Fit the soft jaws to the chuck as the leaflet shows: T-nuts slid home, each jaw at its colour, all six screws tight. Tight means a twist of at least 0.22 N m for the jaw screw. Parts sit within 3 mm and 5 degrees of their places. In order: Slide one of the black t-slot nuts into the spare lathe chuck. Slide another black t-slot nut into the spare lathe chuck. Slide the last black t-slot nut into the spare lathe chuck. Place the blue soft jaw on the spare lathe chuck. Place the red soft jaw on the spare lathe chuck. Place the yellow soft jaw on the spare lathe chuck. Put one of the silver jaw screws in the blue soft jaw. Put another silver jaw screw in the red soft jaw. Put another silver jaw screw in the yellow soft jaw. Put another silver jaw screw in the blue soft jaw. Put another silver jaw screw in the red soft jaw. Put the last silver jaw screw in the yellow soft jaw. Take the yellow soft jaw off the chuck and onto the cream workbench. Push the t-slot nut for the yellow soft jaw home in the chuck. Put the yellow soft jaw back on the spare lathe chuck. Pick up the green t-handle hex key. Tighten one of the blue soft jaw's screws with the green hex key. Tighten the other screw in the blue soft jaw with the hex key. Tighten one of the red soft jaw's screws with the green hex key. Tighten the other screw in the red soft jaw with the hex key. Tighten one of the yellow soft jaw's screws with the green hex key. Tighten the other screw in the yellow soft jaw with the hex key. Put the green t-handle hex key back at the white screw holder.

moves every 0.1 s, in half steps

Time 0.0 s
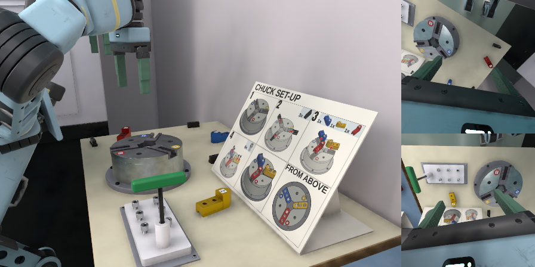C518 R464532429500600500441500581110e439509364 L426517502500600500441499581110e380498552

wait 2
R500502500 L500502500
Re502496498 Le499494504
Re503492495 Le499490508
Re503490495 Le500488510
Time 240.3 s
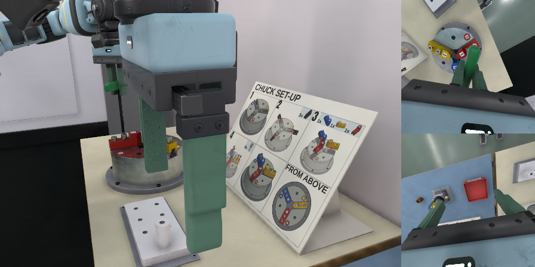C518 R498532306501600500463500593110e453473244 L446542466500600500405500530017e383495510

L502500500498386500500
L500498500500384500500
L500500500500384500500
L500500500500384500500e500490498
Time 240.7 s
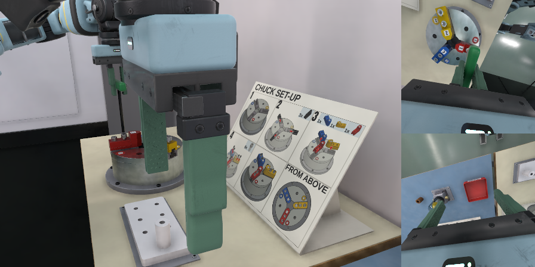C518 R498532306500600500463500593110e453473244 L446542466500600500416500445017e383494509

L500500500498384500500
L500498500498386500500
L500498500500386500500
L500498500500384500500e500490498
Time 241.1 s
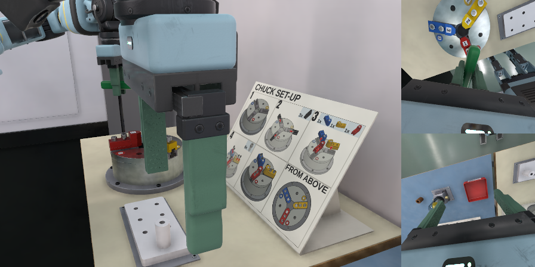C518 R498532306500600500463500593110e453473244 L446542466500600500489500401017e383493509

L500500500500384500500
L500500500498384500500
L500500500498384500500e500492498
L500498502498384500500
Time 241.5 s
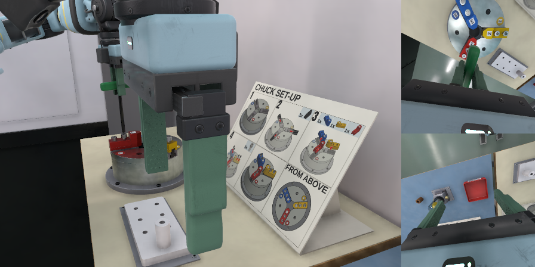C518 R498532306500600500463500593110e453473244 L446542466500600500571500429017e382491509

L500500502500386502500
L500502500500386502500
L500502500498384500500e498492498
L498504500498392500500
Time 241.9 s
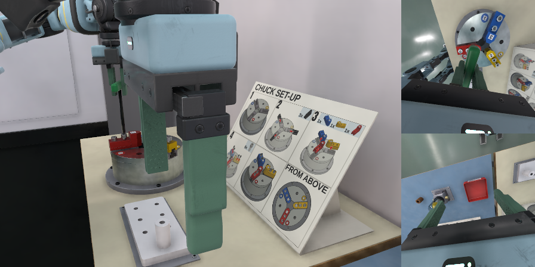C518 R498532306500600500463500593110e453473244 L446543466500600500600500510017e382490509

L498504500500434500500
L500506500500478500500
L502506500500496500500
L500508500
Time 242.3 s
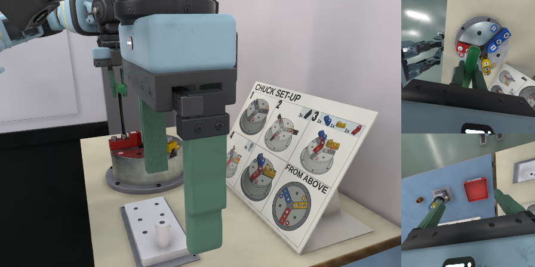C518 R498532306500600500463500593110e453473244 L446544466500600500592500539017e382490509

L500506500
hold
hold
L500500500500548500500
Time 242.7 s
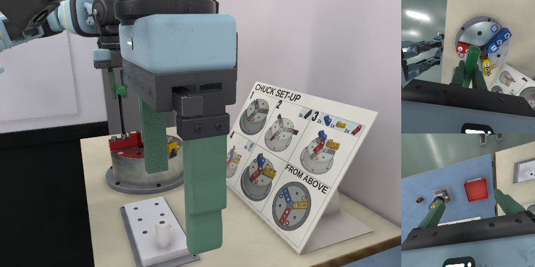C518 R498532306500600500463500593110e453473244 L446545466500600500592500539017e382491509

L500500500502598500500e502502500
L500500500502614500500
L500500500502616500500
L500500502500614500500e500502500
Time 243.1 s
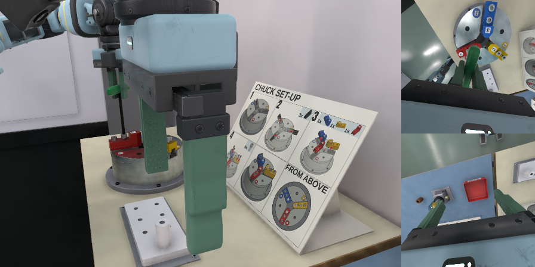C518 R498532306500600500463500593110e453473244 L446545466500600500592500460017e382492509

L500500502500614500500
L500500500502616500500
L500500500502616500500
L500500500502616500500e502498500
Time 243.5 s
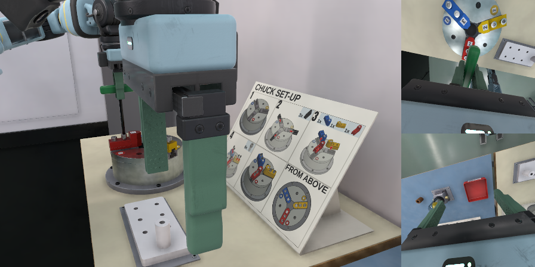C518 R498532306500600500463500593110e453473244 L446545466500600500527500404017e382493509

L500500500502616500500
L500500500502616498500
L500500500502614500500
L500500500502614500500e500502500
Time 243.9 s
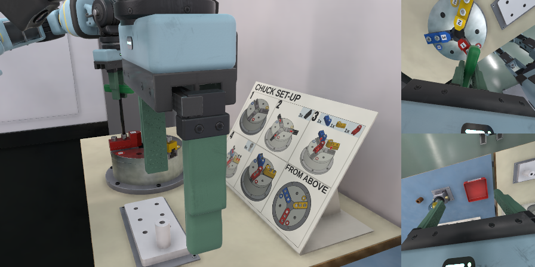C518 R498532306500600500463500593110e453473244 L446545465500600500443500418017e383494510

L500500500500616500500
L500500500500616500500
L500500500502616500500e500502502
L500500500502616500500
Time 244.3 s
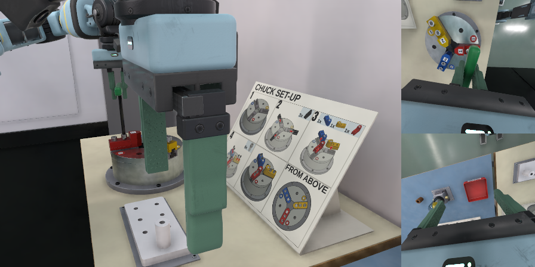C518 R498532306500600500463500593110e453473244 L446545465500600500400500493017e383495510

L500500500500614500500
L498500500500616500500e496504501
L498500500500616498500
L498500500500614500500
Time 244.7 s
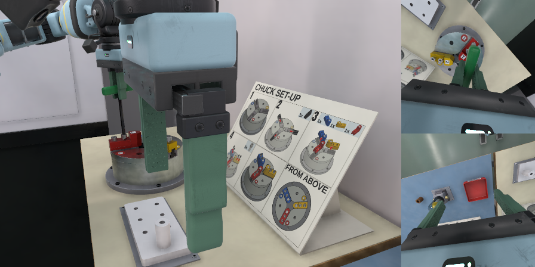C518 R498532306501600500463500593110e453473244 L446545466501600500432500573017e382496510

L500500500502616500500e502502500
L500500500502616500500
L500498502500608500500
L500490502500566500500
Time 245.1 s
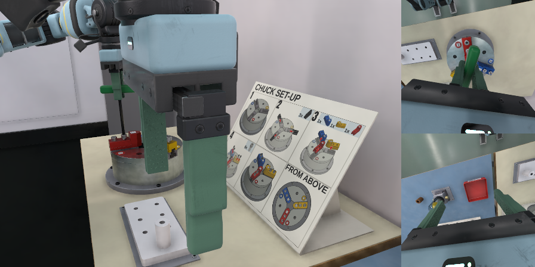C518 R498532306500600500463500593110e453473244 L446545466500600500511500599017e383497510

L500482500500514500500
L500484498500454500500e502486498
L500494498500408500500e502486498
L500500500500388500500
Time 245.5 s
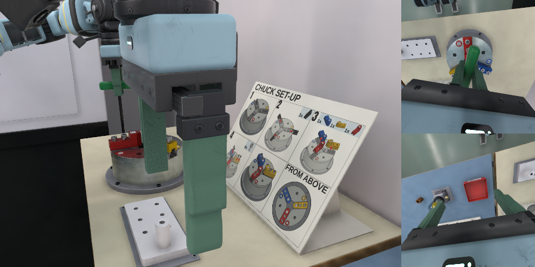C518 R498532306500600500463500593110e453473244 L446543466500600500484500599017e383495510

L500500500498386500500
L502498500498386500500
L502500500498384500500e502492498
L500500500498384500500
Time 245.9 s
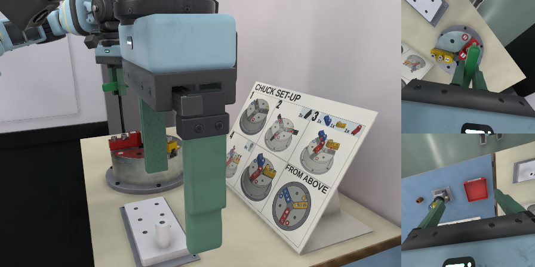C518 R498532306500600500463500593110e453473244 L446543466500600500413500550017e383495510

L500498500500386500500
L500500500500386500500e502492498
L500500500498384500500
L500498500498384500500
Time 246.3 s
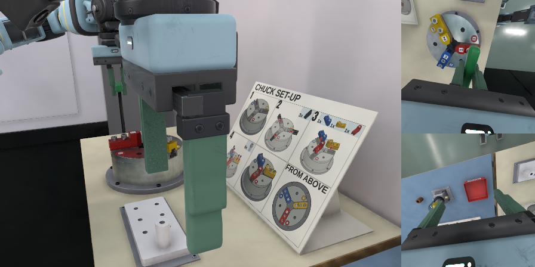C518 R498532306500600500463500593110e453473244 L446543466500600500406500465017e382493509

L500500500498384500500e500492498
L500500500500386500500
L502498500500386500500
L500498500498384500500
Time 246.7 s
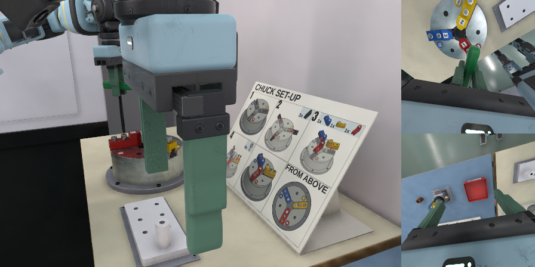C518 R498532306500600500463500593110e453473244 L446543466500600500468501405017e382492509

L500500500498384500500e500492498
L500500500498384500500
L500498500500384500500
L500500500500384502500e500494500
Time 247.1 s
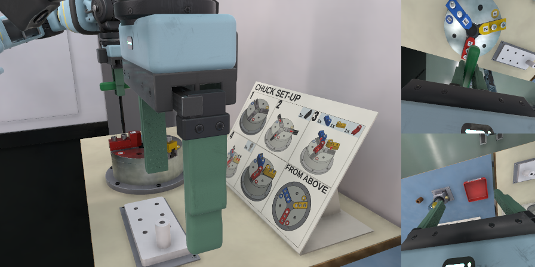C518 R498532306500600500463500593110e453473244 L446543466501600500554500416017e382491509

L500500500498386502500
L500500500498386500500e496490499
L498502500500384500500
L498502500500384500500
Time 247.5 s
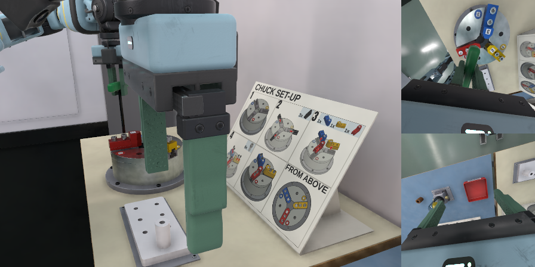C518 R498532306500600500463500593110e453473244 L446543466500600500599500488017e382490509

L500504500498392500500
L500504500498434500500
L500504500500478500500
L500508500
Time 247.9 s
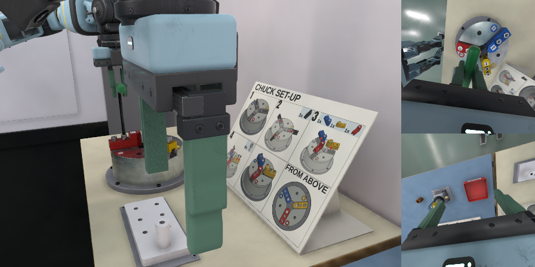C518 R498532306500600500463500593110e453473244 L446544466500600500592500539017e382490509

L500508500
L500506500500500500500
hold
hold
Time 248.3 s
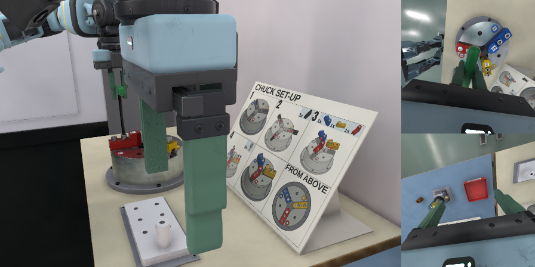C518 R498532306500600500463500593110e453473244 L446545466500600500592500539017e382491509

hold
L500498500500548500500e500496500
L502500500500598500500
L502500500502614500500
